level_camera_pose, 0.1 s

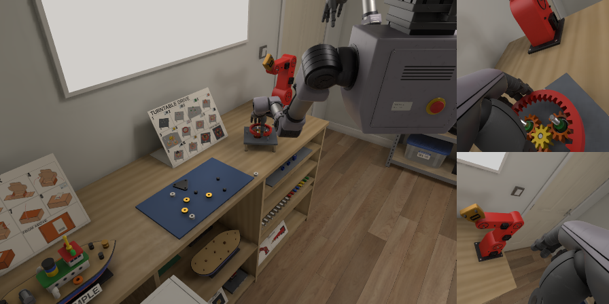R 444 247 1434, 0 100 0, -1 0 100, 96, tips 15 -12 123, 26 105 124, 5 106 125, -16 106 122, -40 102 103. L 181 794 1456, 3 100 3, -6 4 -100, 96, tips 15 21 119, 27 -112 122, 5 -113 123, -16 -108 121, -39 -99 105. Base. Camera 891, 0 54 84, 100 0 0
R611562609500600500499500600096t500500500i500500500m500500500r500500500l500500500 L545699614503600503494504400096t500500500i500500500m500500500r500500500l500500500 B500500500

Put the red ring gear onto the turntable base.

L545700614t499489503i499514505m500507501r500503501
